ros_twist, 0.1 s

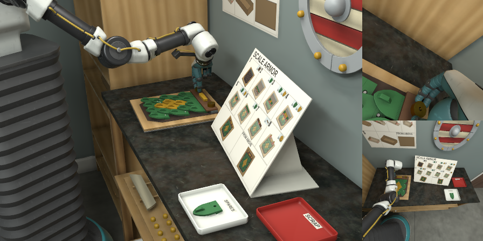R 538 -395 50, 1 -1 -100, 62 79 0, 20, tips 16 27 124, 24 63 125, 6 62 125, -10 43 56, -22 42 51. Base. Camera -688 -1567 748, 62 65 -44, 71 -71 -4

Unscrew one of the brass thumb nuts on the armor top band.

twist: {linear: {x: -0.002, y: 0.002, z: 0.005}, angular: {x: 0.01, y: -0.01, z: 0.59}}
gripper: {position: 0.005}
thumb: {thumb_x: 0.000, thumb_y: 0.000, thumb_z: 0.000}
index: {index_x: 0.000, index_y: 0.000, index_z: 0.000}
middle: {middle_x: 0.000, middle_y: 0.000, middle_z: 0.000}
ring: {ring_x: 0.000, ring_y: 0.000, ring_z: 0.000}
little: {little_x: 0.000, little_y: 0.000, little_z: 0.000}
cmd_vel: {linear: {x: 0.000, y: 0.000}, angular: {z: 0.00}}
